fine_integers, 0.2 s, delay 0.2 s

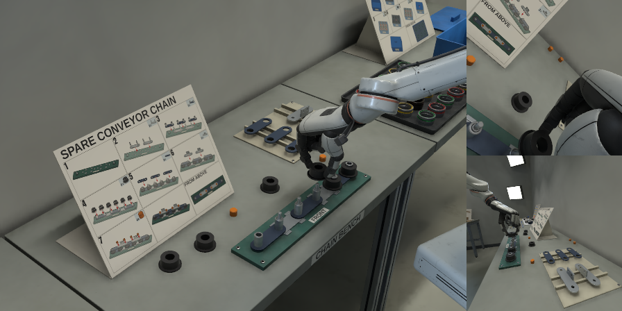R 403 335 115, 6 -16 -99, 96 26 2, 20, tips 22 37 176, 21 94 178, 9 63 89, -15 61 79, -31 59 72. Base. Camera -556 1233 968, 70 -47 -54, -54 -84 3
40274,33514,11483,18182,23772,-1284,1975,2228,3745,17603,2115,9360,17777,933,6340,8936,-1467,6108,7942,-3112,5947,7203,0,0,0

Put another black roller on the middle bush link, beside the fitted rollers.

39652,33722,10306,18235,23864,-1471,474,2228,6046,17003,2570,6944,17059,931,6350,8939,-1504,6159,7907,-3043,5939,7200,-1,-5,1
